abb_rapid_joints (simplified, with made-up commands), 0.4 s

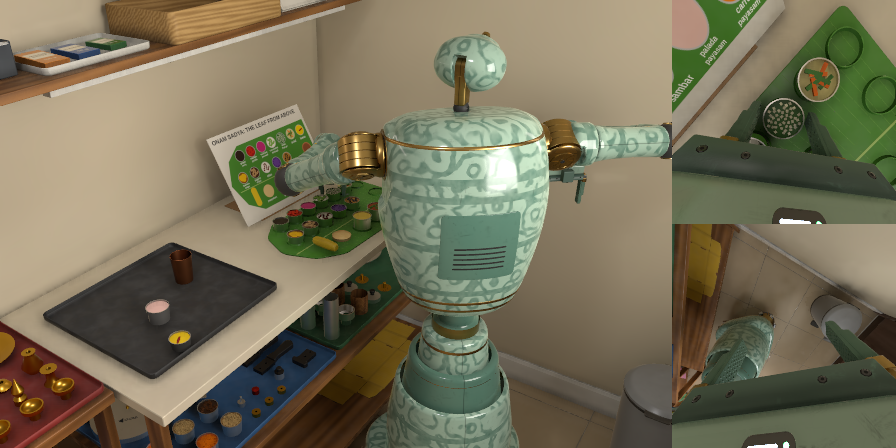R joints 36 87 -44 128 107 -95 69, 339 -389 92, 0 0 -100, 0 -100 0, 110. L joints 60 37 -55 77 78 -85 -138, 623 273 29, 34 -8 -94, -23 -97 0, 63. Torso joints 304. Base. Camera -1391 404 994, 88 -6 -47, -8 -100 -3
T_ROB_R: MoveAbsJ [36.2,87.3,-43.7,128.3,106.7,-94.7,69.5], v10, fine, tool0;
T_ROB_R: g_MoveTo 110.0;
T_ROB_L: MoveAbsJ [60.4,37.2,-55.4,76.6,78.1,-85.3,-137.6], v10, fine, tool0;
T_ROB_L: g_MoveTo 62.7;
Set_torso [303.6];
Set_base [0.0,0.0,0.0];

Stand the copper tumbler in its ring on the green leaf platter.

T_ROB_R: MoveAbsJ [36.1,87.3,-43.7,128.3,106.7,-94.6,69.5], v10, fine, tool0;
T_ROB_L: MoveAbsJ [61.3,37.9,-55.2,78.0,79.4,-87.1,-136.5], v20, fine, tool0;
T_ROB_L: g_MoveTo 63.0;
